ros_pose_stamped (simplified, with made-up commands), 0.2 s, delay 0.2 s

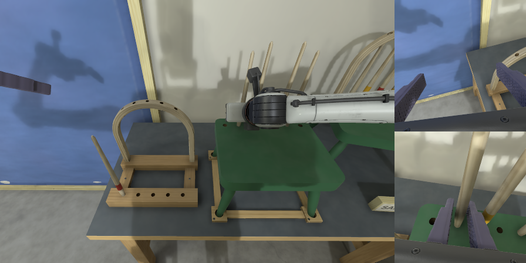R 643 -140 242, 79 0 -62, 0 -100 0, 24. L 532 413 402, 76 -10 -65, -14 -99 0, 128. Base. Head 0 42. Camera 154 0 604, 74 0 -67, 0 -100 0
right_pose: {position: {x: 0.6430, y: -0.1401, z: 0.2416}, orientation: {x: 0.899, y: -0.001, z: 0.438, w: 0.001}}
right_gripper: {position: 0.0242}
left_pose: {position: {x: 0.5321, y: 0.4129, z: 0.4015}, orientation: {x: 0.905, y: -0.062, z: 0.419, w: 0.028}}
left_gripper: {position: 0.1280}
base: {forward: 0.0000, left: 0.0000, turn_left: 0.000}
head: {pan: 0.000, tilt: 0.732}

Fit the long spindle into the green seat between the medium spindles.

right_pose: {position: {x: 0.5963, y: -0.1378, z: 0.2727}, orientation: {x: 0.899, y: -0.001, z: 0.438, w: 0.000}}
right_gripper: {position: 0.0362}
left_pose: {position: {x: 0.5320, y: 0.4130, z: 0.4015}, orientation: {x: 0.905, y: -0.062, z: 0.419, w: 0.028}}
base: {forward: -0.0001, left: -0.0001, turn_left: 0.000}
head: {pan: -0.002, tilt: 0.731}
